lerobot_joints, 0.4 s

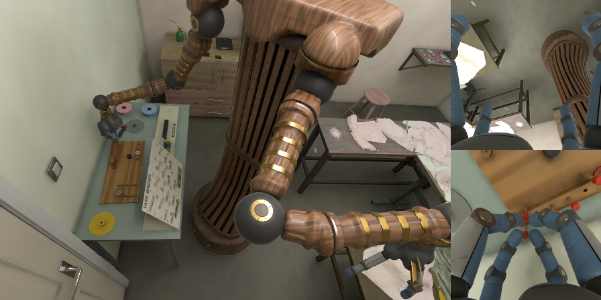R joints -83 -27 104 72 27 -80 -6, 444 -656 109, -1 0 -100, 93 -37 -1, 21, tips 0 -20 179, 20 0 179, 0 20 179, -20 0 179. L joints 15 83 87 125 -86 -97 21, 219 690 602, 0 0 -100, 94 -34 0, 195, tips 0 110 179, 110 0 179, 0 -110 179, -110 0 179. Torso joints 756. Base. Camera 734 451 1339, -48 -38 -79, -71 70 10
{"right_j1.pos": -83.4, "right_j2.pos": -27.0, "right_j3.pos": 104.3, "right_j4.pos": 71.8, "right_j5.pos": 26.7, "right_j6.pos": -80.3, "right_j7.pos": -6.0, "right_grip.pos": 11, "right_thumb_x.pos": 0.0, "right_thumb_y.pos": -20.5, "right_thumb_z.pos": 178.8, "right_index_x.pos": 20.0, "right_index_y.pos": 0.3, "right_index_z.pos": 178.9, "right_middle_x.pos": -0.1, "right_middle_y.pos": 20.2, "right_middle_z.pos": 178.8, "right_ring_x.pos": -20.4, "right_ring_y.pos": 0.1, "right_ring_z.pos": 178.9, "left_j1.pos": 14.5, "left_j2.pos": 82.6, "left_j3.pos": 86.8, "left_j4.pos": 125.4, "left_j5.pos": -85.7, "left_j6.pos": -97.0, "left_j7.pos": 20.5, "left_grip.pos": 100, "left_thumb_x.pos": 0.0, "left_thumb_y.pos": 109.7, "left_thumb_z.pos": 178.8, "left_index_x.pos": 109.8, "left_index_y.pos": 0.0, "left_index_z.pos": 178.8, "left_middle_x.pos": 0.0, "left_middle_y.pos": -109.8, "left_middle_z.pos": 178.8, "left_ring_x.pos": -109.8, "left_ring_y.pos": 0.0, "left_ring_z.pos": 178.8, "t1.pos": 756.3, "forward.pos": 0.0, "left.pos": 0.0, "turn_left.pos": 0.0}

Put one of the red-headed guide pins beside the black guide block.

{"right_j1.pos": -86.5, "right_j2.pos": -26.7, "right_j3.pos": 106.0, "right_j4.pos": 65.9, "right_j5.pos": 26.6, "right_j6.pos": -75.5, "right_j7.pos": -6.2, "right_grip.pos": 11, "right_thumb_x.pos": 0.0, "right_thumb_y.pos": -20.5, "right_thumb_z.pos": 178.5, "right_index_x.pos": 20.4, "right_index_y.pos": 0.3, "right_index_z.pos": 179.0, "right_middle_x.pos": -0.1, "right_middle_y.pos": 19.9, "right_middle_z.pos": 179.2, "right_ring_x.pos": -20.3, "right_ring_y.pos": 0.1, "right_ring_z.pos": 178.9, "left_j1.pos": 14.6, "left_j2.pos": 82.6, "left_j3.pos": 86.8, "left_j4.pos": 125.5, "left_j5.pos": -85.7, "left_j6.pos": -97.0, "left_j7.pos": 20.4, "left_grip.pos": 100, "left_thumb_x.pos": 0.0, "left_thumb_y.pos": 109.7, "left_thumb_z.pos": 178.8, "left_index_x.pos": 109.8, "left_index_y.pos": 0.0, "left_index_z.pos": 178.8, "left_middle_x.pos": 0.0, "left_middle_y.pos": -109.8, "left_middle_z.pos": 178.8, "left_ring_x.pos": -109.8, "left_ring_y.pos": 0.0, "left_ring_z.pos": 178.8, "t1.pos": 755.9, "forward.pos": 0.0, "left.pos": -0.1, "turn_left.pos": 0.0}
